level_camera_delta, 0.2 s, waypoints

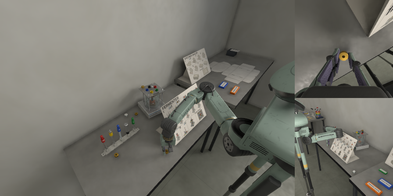R 91 822 494, 0 100 0, 100 0 9, 24. Base. Camera 862, -3 61 79, 100 4 0

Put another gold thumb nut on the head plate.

R502460519500486500487 B500500500
